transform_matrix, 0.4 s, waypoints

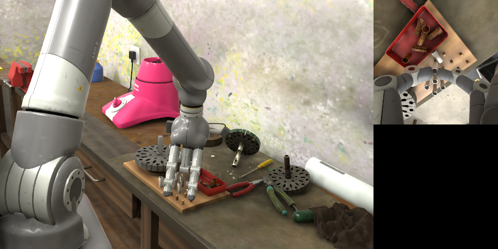R 472 282 61, 0 0 -100, -59 -81 0, 5, tips 0 -17 158, 30 120 161, 0 11 160, -30 123 158. Camera -4 -672 611, 41 84 -35, 91 -42 5
matrix: 0.808 -0.589 0.000 0.472 -0.589 -0.808 0.001 0.282 -0.001 0.000 -1.000 0.061; gripper: 0.005; thumb: 0.000 -0.017 0.158; index: 0.030 0.120 0.161; middle: 0.000 0.011 0.160; ring: -0.030 0.123 0.158

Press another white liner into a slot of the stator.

matrix: 0.685 -0.728 0.001 0.447 -0.728 -0.685 0.004 0.334 -0.002 -0.003 -1.000 0.107; gripper: 0.000; thumb: 0.000 -0.012 0.155; index: 0.030 0.110 0.169; middle: 0.000 0.003 0.156; ring: -0.030 0.110 0.169
